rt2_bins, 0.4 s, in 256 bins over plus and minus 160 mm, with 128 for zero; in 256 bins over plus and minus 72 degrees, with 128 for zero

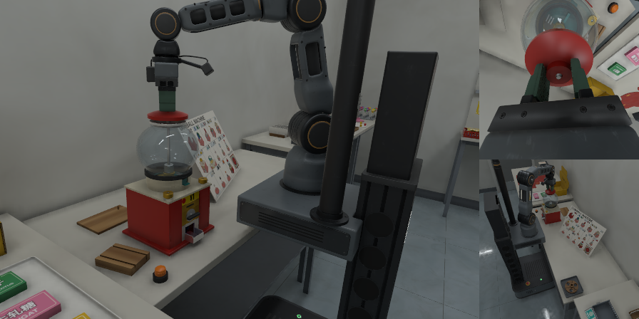R 353 275 360, 0 -1 -100, -69 73 0, 35. Base. Camera -221 855 464, 50 -82 -29, -85 -53 5

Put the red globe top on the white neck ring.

0 128 128 120 128 128 128 255 128 128 128
